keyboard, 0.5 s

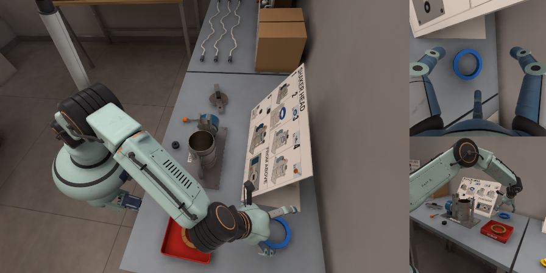R 127 634 148, 60 77 21, 64 -32 -70, 127, tips 0 -71 147, 62 36 147, -62 36 147. Camera 731, -8 81 58, 100 9 0

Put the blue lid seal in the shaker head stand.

> d30 f5 w1 q4 l1
